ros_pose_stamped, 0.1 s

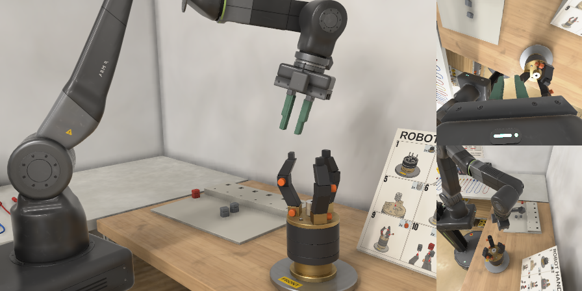R 451 -324 302, -17 24 -96, 23 -93 -28, 23. Base. Camera -393 -896 466, 72 67 -19, 67 -74 -4
pose: {position: {x: 0.4513, y: -0.3239, z: 0.3019}, orientation: {x: -0.981, y: -0.127, z: 0.068, w: 0.131}}
gripper: {position: 0.0227}
base: {forward: 0.0000, left: 0.0000, turn_left: 0.000}

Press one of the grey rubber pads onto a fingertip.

pose: {position: {x: 0.4687, y: -0.2775, z: 0.3022}, orientation: {x: -0.952, y: -0.275, z: 0.053, w: 0.121}}
base: {forward: -0.0001, left: 0.0000, turn_left: 0.000}
